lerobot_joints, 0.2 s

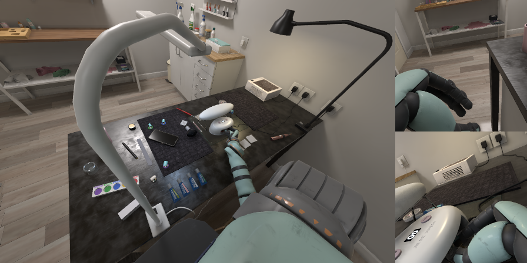R joints -2 6 35 102 -18 -32 126, 404 -582 24, 92 -19 -34, -21 -98 0, 0, tips 13 32 105, 13 48 106, 5 37 60. L joints 5 23 26 127 86 -103 57, 418 311 117, 10 -56 -82, -99 -17 0, 17, tips 13 -24 104, 20 -54 105, 6 -54 106. Torso joints 208. Base. Head -40 41. Camera 142 -55 578, 46 -49 -74, -64 -76 11
{"right_j1.pos": -2.5, "right_j2.pos": 6.4, "right_j3.pos": 34.9, "right_j4.pos": 102.0, "right_j5.pos": -18.4, "right_j6.pos": -32.1, "right_j7.pos": 126.2, "right_grip.pos": 0, "right_thumb_x.pos": 12.8, "right_thumb_y.pos": 32.2, "right_thumb_z.pos": 104.5, "right_index_x.pos": 13.4, "right_index_y.pos": 47.5, "right_index_z.pos": 105.6, "right_middle_x.pos": 5.5, "right_middle_y.pos": 36.9, "right_middle_z.pos": 59.6, "left_j1.pos": 4.7, "left_j2.pos": 23.2, "left_j3.pos": 25.9, "left_j4.pos": 127.3, "left_j5.pos": 85.8, "left_j6.pos": -102.6, "left_j7.pos": 56.6, "left_grip.pos": 21, "left_thumb_x.pos": 12.6, "left_thumb_y.pos": -24.4, "left_thumb_z.pos": 104.1, "left_index_x.pos": 19.6, "left_index_y.pos": -54.0, "left_index_z.pos": 105.0, "left_middle_x.pos": 5.9, "left_middle_y.pos": -54.3, "left_middle_z.pos": 105.7, "t1.pos": 208.1, "forward.pos": 0.0, "left.pos": 0.0, "turn_left.pos": 0.0, "pan.pos": -40.5, "tilt.pos": 40.7}

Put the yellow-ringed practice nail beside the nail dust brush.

{"right_j1.pos": -2.5, "right_j2.pos": 6.7, "right_j3.pos": 34.8, "right_j4.pos": 102.4, "right_j5.pos": -17.8, "right_j6.pos": -32.7, "right_j7.pos": 126.1, "right_grip.pos": 1, "right_thumb_x.pos": 13.0, "right_thumb_y.pos": 36.2, "right_thumb_z.pos": 103.3, "right_index_x.pos": 14.3, "right_index_y.pos": 44.4, "right_index_z.pos": 105.2, "right_middle_x.pos": 5.5, "right_middle_y.pos": 36.8, "right_middle_z.pos": 59.1, "left_j1.pos": 4.7, "left_j2.pos": 23.2, "left_j3.pos": 25.9, "left_j4.pos": 127.3, "left_j5.pos": 85.8, "left_j6.pos": -102.6, "left_j7.pos": 56.6, "left_grip.pos": 22, "left_thumb_x.pos": 12.6, "left_thumb_y.pos": -24.2, "left_thumb_z.pos": 104.1, "left_index_x.pos": 19.6, "left_index_y.pos": -54.0, "left_index_z.pos": 105.0, "left_middle_x.pos": 5.9, "left_middle_y.pos": -55.0, "left_middle_z.pos": 105.1, "t1.pos": 208.1, "forward.pos": 0.0, "left.pos": 0.0, "turn_left.pos": 0.0, "pan.pos": -40.3, "tilt.pos": 40.7}
